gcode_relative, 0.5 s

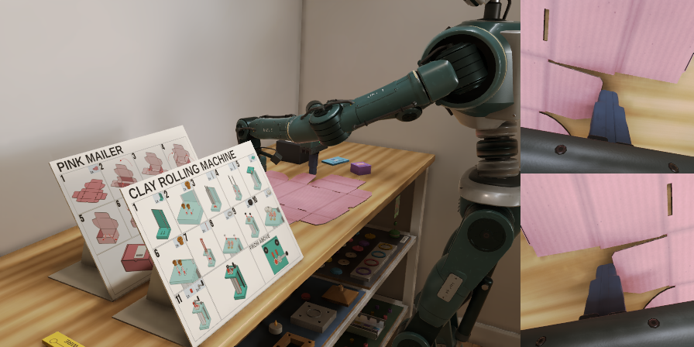R 550 -153 28, 1 -1 -100, 12 99 -1, 0. L 595 204 28, 0 1 -100, 12 99 1, 0. Base. Camera -160 1498 570, 46 -84 -30, -87 -49 2

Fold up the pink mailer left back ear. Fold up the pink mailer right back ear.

T1 G91 G1 X1.4 Y9.6 Z7.0
T2 G91 G1 X-0.8 Y-10.0 Z5.9
